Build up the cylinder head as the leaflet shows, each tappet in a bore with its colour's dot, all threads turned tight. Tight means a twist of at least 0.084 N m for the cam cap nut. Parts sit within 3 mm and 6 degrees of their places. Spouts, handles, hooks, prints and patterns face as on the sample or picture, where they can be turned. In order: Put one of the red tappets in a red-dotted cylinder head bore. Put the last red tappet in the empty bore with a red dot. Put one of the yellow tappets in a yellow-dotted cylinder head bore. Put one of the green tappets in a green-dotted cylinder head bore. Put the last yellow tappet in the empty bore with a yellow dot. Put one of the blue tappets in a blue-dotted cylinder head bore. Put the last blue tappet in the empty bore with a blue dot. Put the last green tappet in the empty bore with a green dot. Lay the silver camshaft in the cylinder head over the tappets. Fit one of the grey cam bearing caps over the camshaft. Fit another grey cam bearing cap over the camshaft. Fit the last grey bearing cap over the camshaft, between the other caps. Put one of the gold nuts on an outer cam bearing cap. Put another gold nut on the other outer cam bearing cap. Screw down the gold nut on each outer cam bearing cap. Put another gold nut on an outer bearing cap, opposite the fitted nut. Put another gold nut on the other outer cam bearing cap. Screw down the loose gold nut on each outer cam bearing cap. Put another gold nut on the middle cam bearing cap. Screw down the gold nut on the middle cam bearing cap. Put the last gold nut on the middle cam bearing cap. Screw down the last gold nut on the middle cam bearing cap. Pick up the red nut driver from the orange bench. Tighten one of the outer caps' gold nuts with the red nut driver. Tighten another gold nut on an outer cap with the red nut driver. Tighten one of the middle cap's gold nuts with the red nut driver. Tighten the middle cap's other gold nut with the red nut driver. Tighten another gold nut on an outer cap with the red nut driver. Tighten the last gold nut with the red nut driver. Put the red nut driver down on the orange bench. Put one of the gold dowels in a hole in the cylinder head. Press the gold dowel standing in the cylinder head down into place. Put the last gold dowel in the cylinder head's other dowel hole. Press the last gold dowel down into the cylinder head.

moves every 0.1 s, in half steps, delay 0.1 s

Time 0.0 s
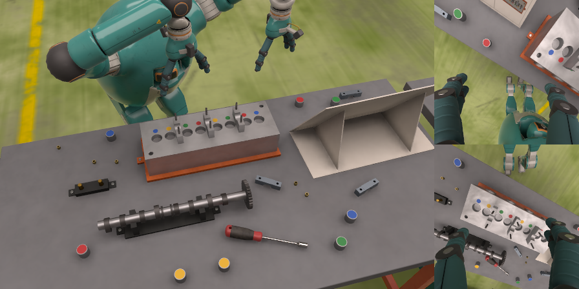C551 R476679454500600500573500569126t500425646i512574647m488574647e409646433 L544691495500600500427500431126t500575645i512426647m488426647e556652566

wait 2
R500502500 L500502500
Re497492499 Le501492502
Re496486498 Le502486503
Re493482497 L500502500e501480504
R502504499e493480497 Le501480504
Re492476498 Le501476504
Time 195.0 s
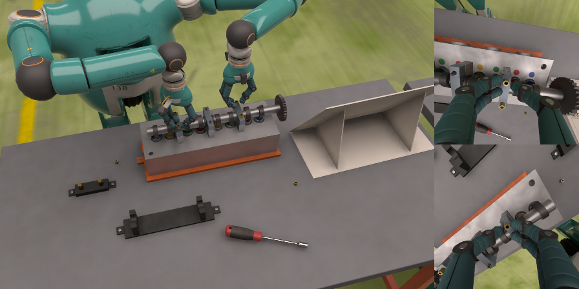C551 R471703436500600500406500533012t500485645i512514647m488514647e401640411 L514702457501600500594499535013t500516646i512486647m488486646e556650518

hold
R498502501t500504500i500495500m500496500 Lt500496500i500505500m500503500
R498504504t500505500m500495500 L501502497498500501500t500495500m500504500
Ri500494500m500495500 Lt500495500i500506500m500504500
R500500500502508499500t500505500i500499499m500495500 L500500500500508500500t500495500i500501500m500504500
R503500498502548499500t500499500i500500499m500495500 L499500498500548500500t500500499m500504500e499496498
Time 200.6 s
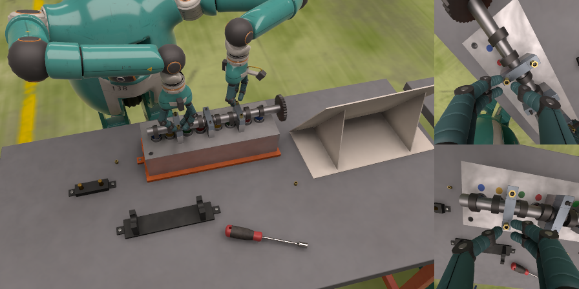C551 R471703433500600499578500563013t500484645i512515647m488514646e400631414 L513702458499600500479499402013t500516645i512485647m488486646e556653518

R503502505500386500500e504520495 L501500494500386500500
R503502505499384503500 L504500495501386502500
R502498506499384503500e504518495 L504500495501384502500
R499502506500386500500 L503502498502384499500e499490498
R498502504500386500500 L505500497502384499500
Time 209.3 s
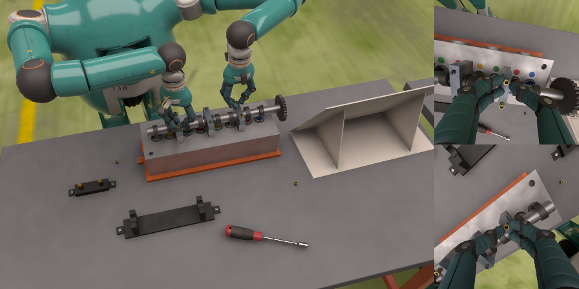C551 R471704436500600500406499534005t500488645i512511647m488510647e401641411 L514702457501600500594499534005t500511645i512489647m488491647e556650518

R505500497500590500500t500501500i500497499m500499500e501486504 L497502499500590500500t500499500i500502499m500501499
R505500497500610500500t500504499i500494498m500498499 L494500499500610500500t500497498i500506498m500502498
R504500495500614500500t500508497i500492497m500497498e502480506 L494500502498614501500t500495497i500508498m500503498
R503500493500616500500t500508496i500491496m500495497 L494500502498614501500t500493497m500504498e500502500
R501500494500616500500 L495500503500616500500i500507498
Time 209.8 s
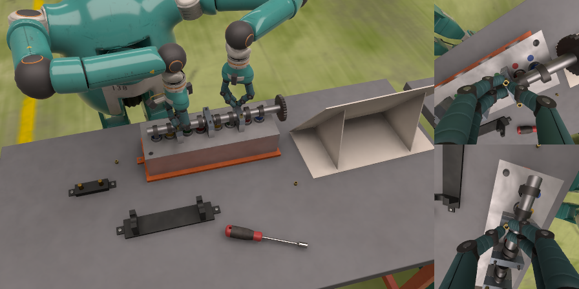C551 R472704435500600500465500594000t500491645i512510647m488505646e401637412 L513703457500600499587499450000t500509645i512489647m488496645e556652518

R499500496500616500500i500490497m500497499 L496500505500616500500t500493497i500507497
R498498494500614500500t500506498e497478507 L496500505498616501500i500508497m500502499
R497500495500614500500i500491497 L499500506498614501500
R497500495500616500500 L500500507500614500500
R495500496500616500500e497476507 L500502507500616500500e501500504
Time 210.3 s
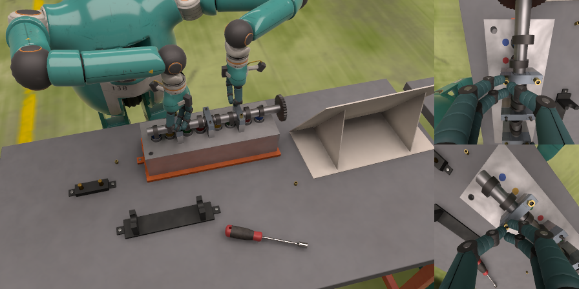C551 R472704433500600500566500575000t500491645i512509647m488502644e400632414 L512703458499600499497499400000t500509644i512490647m488498644e556653518

R496500498500616500500 L502502506500616500500
R496500501500616500500e498472511 L505500507498616501500
R496500501500614500500 L506500505498616501500
R496500501500614500500 L505502504498614501500
R495500503500616500500e500470514 L507502503499614498500t500496498i500505498m500500501
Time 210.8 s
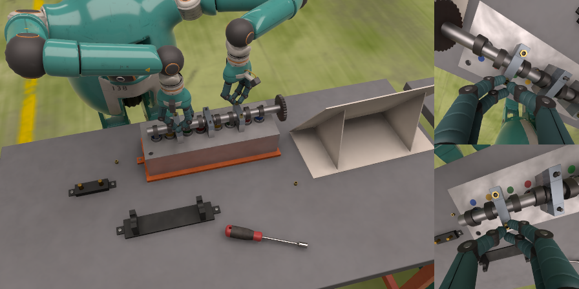C551 R470704433500600500598500478000t500491645i512509647m488502644e400626416 L513702459499600500411499455000t500508644i512491647m488498644e556654520

R496500505500614500500 L506502501499616498500t500497499i500504498m500499501
R498500504500614500500e504468519 L507502500498616501500
R499500506500616500500 L507502500498616501500
R500500507500616500500 L506502498500614500500e500500500
R502500506500616500500 L505502497500616500500
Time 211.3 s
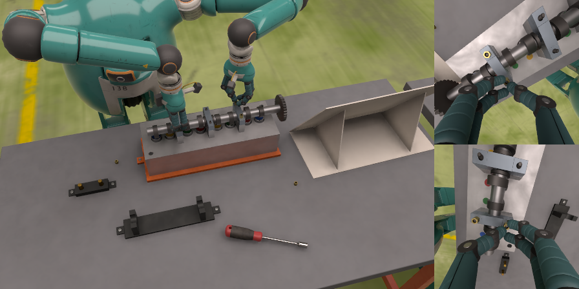C551 R469704434500600501527501404000t500491645i512509647m488502644e401617422 L515703459499600501418499557000t500509644i512490646m488497645e556656520

R503500508500614500500e511466531 L504500495500616500500
R503500508500614500500i500490496e515464536 L504502495498614501500
R505500507500614500500e516466538 L504502495498614501500
R506500505500616500500 L501500494497616499500
R506500505500608500500 L499500496499608498500
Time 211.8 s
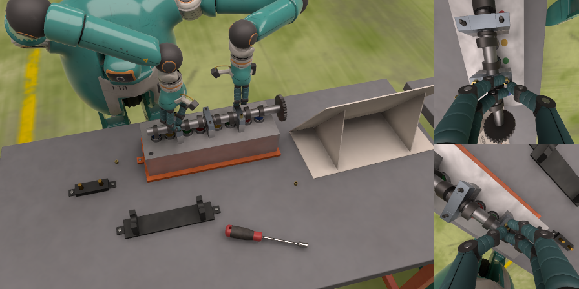C551 R469704435500600501428500430000t500492644i512510647m488502644e405608431 L515703458500600501510499599000t500508644i512490646m488497645e556658518

R505500504500568500500 L501502497500568500500
L502502499500524500500
L500500500500504500500
Ri500488495 Li500507498m500501500
Rt500503499i500491497 Li500505498
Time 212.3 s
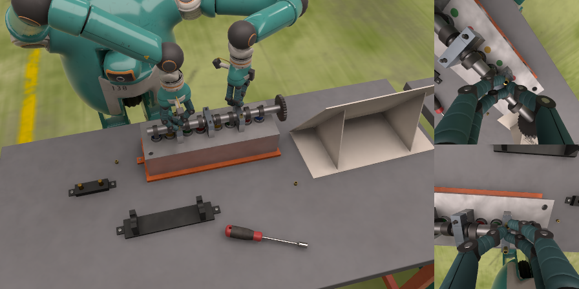C551 R470704436500600500406500465000t500493644i512510648m488502645e406606433 L515703458501600501550499587000t500508644i512490646m488497645e556659517

Rt500501500i500497499 Lt500499500i500502500
R499498503500488500500t500499500i500501500m500501500 L501500502500490500500t500501500i500499500m500499500
R498498501500450500500t500498500i500502500m500503500e494508487 L502500503500452500500t500502500i500497500m500497500
R497500499500410500500t500496500i500503499m500504500 L502500503500410500500t500504500i500496500m500496500
R495500496500390500500t500495500i500503499m500505500 L501498504500390500500t500504500i500496500m500495500
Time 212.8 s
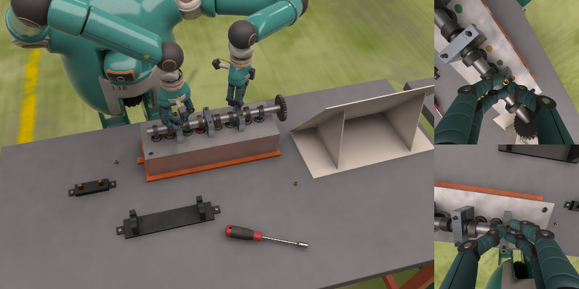C551 R470703436500600500418500443000t500491645i512513648m488504644e404608430 L515702458500600501527499596001t500510645i512487647m488496645e556658518

R495500493498386501500i500502498m500508501e485530464 L499500506500386500500t500502500
R495500493498384501500t500497501i500501499m500507502e489530469 L497500507502384499500t500502501i500500499m500494501
R497502495498384501500t500498501m500506502e490532471 L497500507503384501500i500501500m500494501
R500500493500386500500i500499500 L497498502501386502500t500502501i500501500m500495501
R501502494501386502500t500499500e493532476 L494500502500386500500
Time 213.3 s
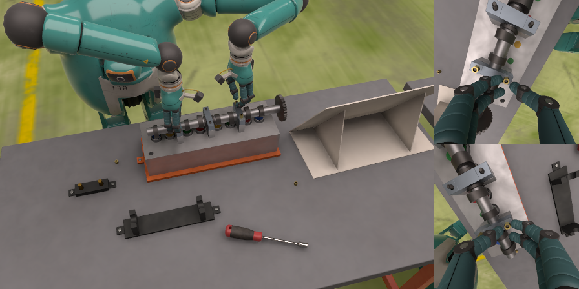C551 R469703435500600499510499401011t500486645i512515647m488513646e400617421 L515702459500600501429499570010t500514645i512485647m488488646e556656520

R501502494499386503500 L494502502500384500500
R504498495498384501500e498528482 L496500501500384500500t500501500
R505500497500384500500 L496500501501384502500
R505502497500384500500e499528484 L494500499501384502500m500499500
R503502498501386502500 L493500497502386499500e498488494
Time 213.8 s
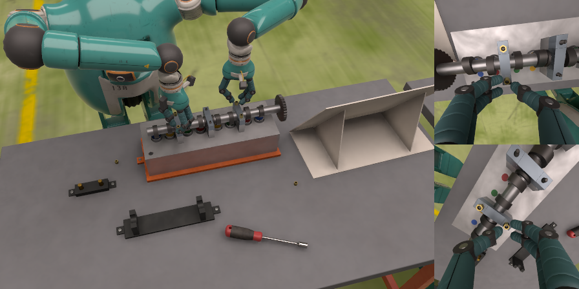C551 R470703433500600499592500462012t500485645i512514646m488514647e400625416 L513702460499600500404499471012t500515646i512486647m488486646e556654521

R504500499499386503500 L495500496502386499500
R506500501500386500500e502524492 L497498495500384500500
R506502501500386500500 L498502494501384502500
R505500504500384500500 L498500494501384502500
R503502505500384500500e504522492 L501502494502386499500
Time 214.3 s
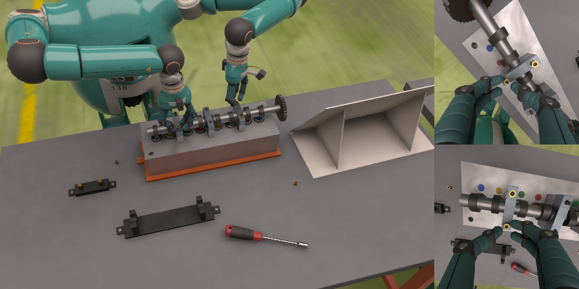C551 R471703433501600500578500562012t500485645i512514646m488514647e400632413 L512702458499600499480499402013t500515646i512486647m488486646e556652519

R503500505498384501500 L501500494502384499500
R503500505498386501500 L501500494500384500500
R501500504500386500500e502518496 L504498495500386500500
R499500506501384502500 L505500497501386502500
R498500504500384500500 L505500497501384502500
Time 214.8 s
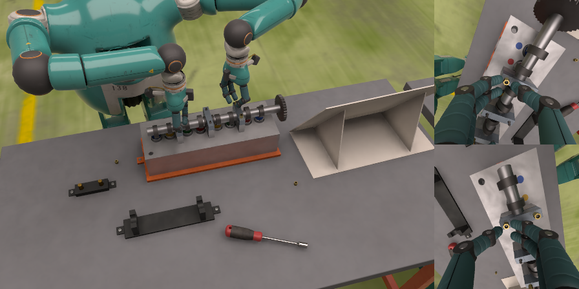C551 R472703435501600500482500598012t500485645i512514646m488514647e400637412 L513702457501600499576499435013t500515646i512486647m488486646e556651518

R498504504500386500500e501516494 L506502498502384499500
R496500505498384501500 L507500500502384499500e498488501
R496498505498392501500 L506500501500392500500
R498500504500432500500 L503498501500432500500
hold
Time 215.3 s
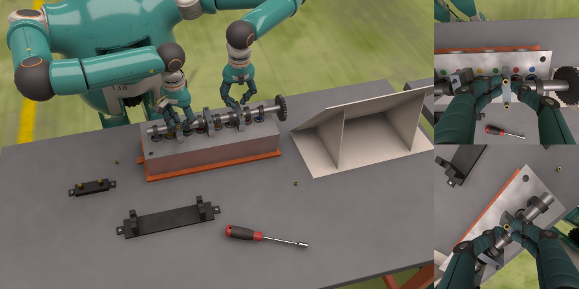C551 R471703436501600500407501538012t500485645i512514646m488514647e400641411 L515702457501600500595499530013t500515646i512486647m488486646e555649518

R500500500500496500500 L500500500
L500500500500500500500
hold
hold
R500502500t500504500i500496500m500496500 L500502500t500495500i500504500m500503500
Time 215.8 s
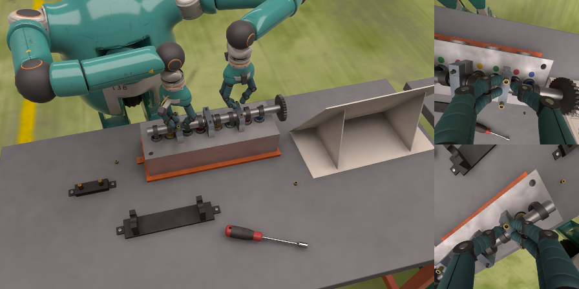C551 R471703436501600500406500533012t500485645i512514646m488514647e400641411 L515702457501600500594499535013t500515646i512486647m488486646e555649518

R502502499501500502500t500505500i500495500m500495500 L500502500498500501500i500505500m500504500
Rt500505500i500495500m500495500 Lt500495500i500505500m500504500
R500500500500508500500t500505500i500495500m500495500 L501502502500508500500t500495500i500501500m500504500
R502500499500548500500t500500499i500500499m500495500 L498502501500548500500t500497500m500504501
R503502498500590500500t500502499i500498499m500499499e502486503 L494500499500590500500t500500499m500504500
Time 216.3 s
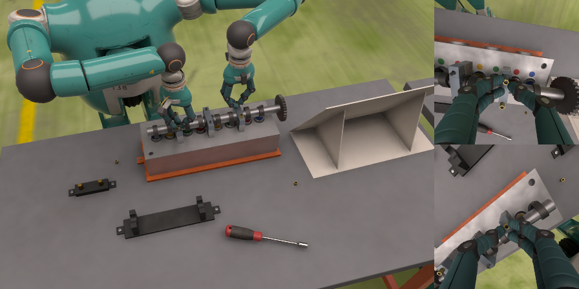C551 R471703436500600501412500547002t500489646i512510647m488507647e401641411 L514703457501600500598499520003t500509646i512488647m488491647e555650519

R504502495500610500500t500505497i500496498m500498498 L493500500500610500500t500501499m500505500
R503500493500616500500t500508497i500493498m500496498 L493500500498616501500t500495498i500504499m500502499
R501500494500616500500t500508497i500492497m500496498e499480506 L494500502498616501500t500491497i500506498m500503498
R499500496500616500500 L495500503500616500500t500488496i500508497m500504497
R498498494500614500500 L496500505499616498500t500490496i500508497e501500502
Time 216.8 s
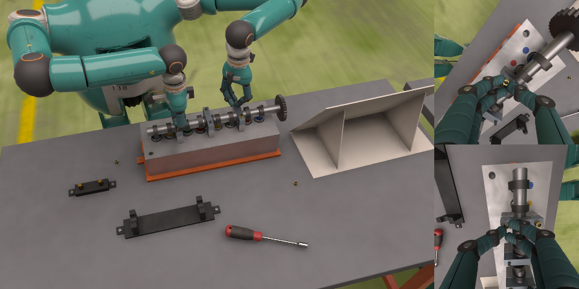C551 R472704434500600501497499600000t500492644i512510647m488503644e401636412 L513702457500600499566500425000t500508645i512490647m488496645e556652518

R497500495500614500500i500492497e499480506 L497502507500614500500t500493497m500501499
R498500497498616501500 L498502508500614500500t500497499i500505498m500499501
R496500498500616500500e497474509 L498502508498616501500
R495504496500616500500t500502500i500496499m500501501 L500506507498616501500t500497499i500503499
R495504496500614500500 L502506506500616500500
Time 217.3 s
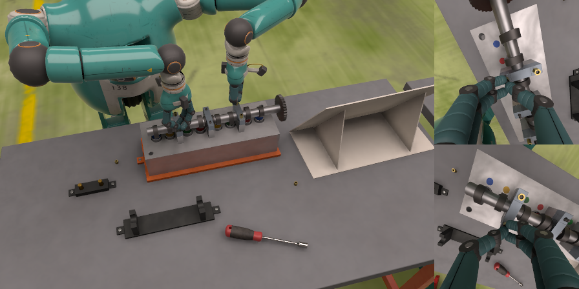C551 R471703433500600500586500550000t500495643i512507645m488504645e400630414 L512702459499600499465499406000t500506644i512492646m488495646e556653519

R494504499500614500500t500501500m500499500e497478507 L503506505499614498500
R493506500500616500500t500502499i500497499m500498499 L506504505499614498500t500497499
R494506502500616500500t500503499m500497499e499472513 L506504505500616500500m500501499
R495504503500614500500t500503498i500496498 L507504503500616500500
R495504503500614500500m500497499 L507506500500614500500e501504502
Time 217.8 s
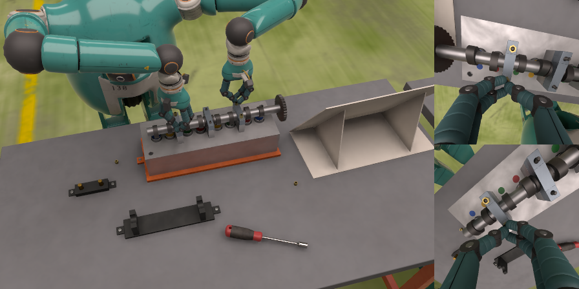C551 R470703433500600500586500448000t500495643i512507646m488504645e400623417 L513702460499600500401499486000t500504644i512492646m488495645e556654520

R496504505500616500500e505470518 L507506500500614500500
R497504507500616500500 L506506498500616500500
R500504507500614500500e507468524 L506506498499616498500
R500504507500614500500 L506506498499614498500
R503504508500616500500e514468531 L505506497500616500500
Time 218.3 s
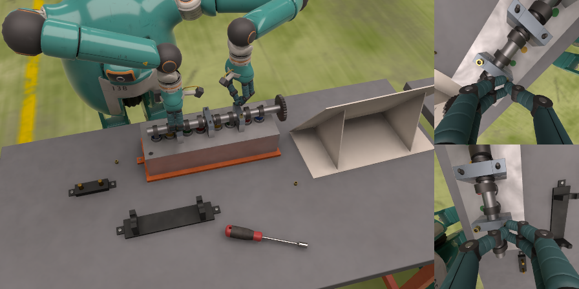C551 R469703434500600500495500400000t500495643i512507645m488504645e401615423 L515702459500600500440500580000t500504644i512492646m488495645e556656520

R503504508500616500500t500503499e514466534 L504506495500616500500
R505502507502614499500e516470535 L504506495500614500500
R505502507502614499500e519474535 L501506494500614500500
R506502505502606499500e519476535 L501506494500608500500
R503504505500566500500 L501506497500568500500
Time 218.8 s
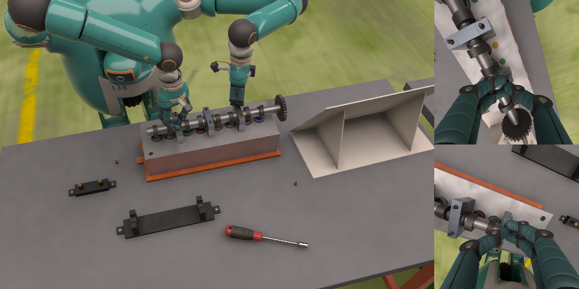C551 R470703435500600500411500455000t500496643i512507645m488504645e405607432 L515702458500600500540500592000t500504644i512492646m488495645e556659518

R503504505501524502500 L502506499500526500500
Lt500498499i500503499
Lt500497499m500502500
Rm500498499 Li500504499m500503499
Rt500499500i500499499m500501500 Lt500501500i500501500m500499500
Rt500492502i500505501m500508501 Lt500508501i500495500m500493500
Rt500487502i500509501m500512501 Lt500513502i500492501m500489501
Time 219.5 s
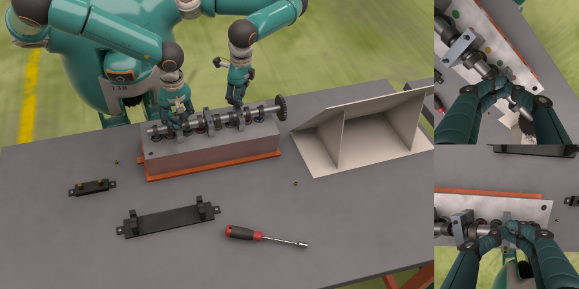C551 R470703435499600500406500465000t500495643i512508645m488505645e406607433 L515702457500600500550500586000t500504643i512492646m488494645e556659518

Rt500488502i500509501 Lt500513502i500491501
Ri500507501m500506501 Lt500510501i500493501
Ri500503501 Lt500503500i500497500
Ri500501500
R500500500i500499500 L500500500i500501500
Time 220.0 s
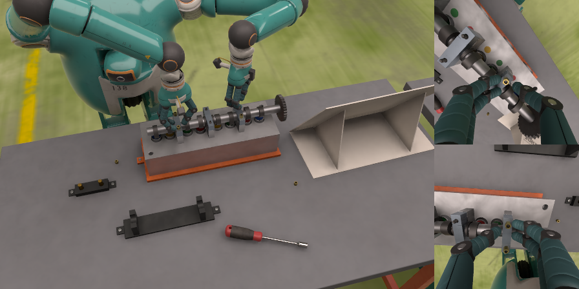C551 R470704436499600500407500464018t500482645i512518647m488516647e406607433 L515703458500600500550500587018t500518645i512483646m488484646e556659518

R500496500 L500496500
R499490498 L500490500500498500500
R494484499500492500500 L502484499500492500500
R490480500500482500500 L502480496500482500500
R480484499500466500500 L504480492500466500500
